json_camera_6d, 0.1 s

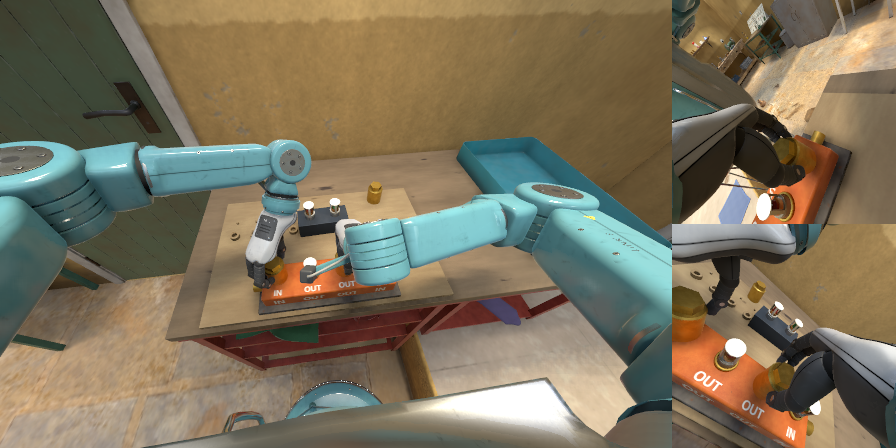R 20 73 481, -3 63 78, -8 -78 62, 41, tips 12 19 124, 24 74 125, 6 75 125. L -129 89 469, 2 63 78, 35 -73 58, 41, tips 17 -18 124, 24 -75 125, 7 -74 125. Base. Head -8 51. Camera 536, 0 -63 -78
{"right": {"position": [0.020, 0.073, 0.481], "rotation": [-0.997, 0.041, -0.070, -0.076, -0.778, 0.623], "gripper": 0.041, "thumb": [0.012, 0.019, 0.124], "index": [0.024, 0.074, 0.125], "middle": [0.006, 0.075, 0.125]}, "left": {"position": [-0.129, 0.089, 0.469], "rotation": [-0.935, -0.262, 0.238, 0.353, -0.732, 0.583], "gripper": 0.041, "thumb": [0.017, -0.018, 0.124], "index": [0.024, -0.075, 0.125], "middle": [0.007, -0.074, 0.125]}, "base": [0.000, 0.000, 0.000], "head": [-0.132, 0.893]}

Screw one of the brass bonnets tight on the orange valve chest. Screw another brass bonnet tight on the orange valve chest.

{"right": {"position": [0.020, 0.072, 0.481], "rotation": [-0.999, 0.013, -0.046, -0.038, -0.782, 0.622], "gripper": 0.045, "thumb": [0.013, 0.016, 0.124], "index": [0.024, 0.077, 0.125], "middle": [0.006, 0.077, 0.125]}, "left": {"position": [-0.130, 0.088, 0.470], "rotation": [-0.923, -0.292, 0.252, 0.386, -0.719, 0.578], "gripper": 0.045, "thumb": [0.016, -0.017, 0.124], "index": [0.024, -0.077, 0.125], "middle": [0.007, -0.077, 0.125]}, "base": [0.000, 0.000, 0.000], "head": [-0.131, 0.892]}
